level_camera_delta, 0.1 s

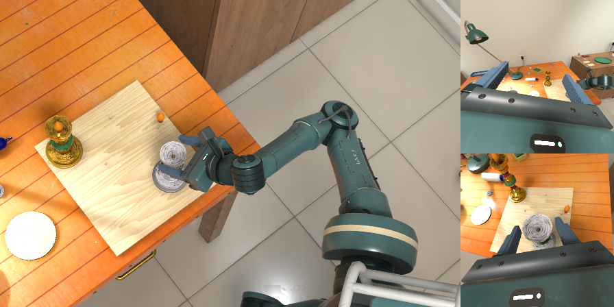R 61 1533 563, -66 63 40, 52 0 86, 69. L 0 1194 132, -51 7 86, 83 29 47, 110. Base. Camera 1687, 11 93 35, 99 -12 0

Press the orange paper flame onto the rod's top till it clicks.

R500500500500500500501 L500500500 B500500500
